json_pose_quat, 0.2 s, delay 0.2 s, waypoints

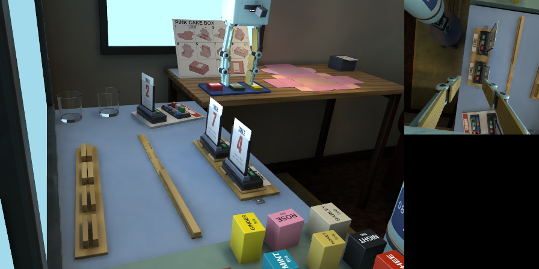R 590 -315 1124, 0 0 -100, 95 32 0, 70. Base. Camera 771 754 1402, -7 -91 -41, -100 5 7
{"arm": {"position": [0.590, -0.315, 1.124], "rotation": [0.000, -0.582, -0.813, 0.000], "gripper": 0.070}, "base": [0.000, 0.000, 0.000]}

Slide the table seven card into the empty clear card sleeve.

{"done": true}
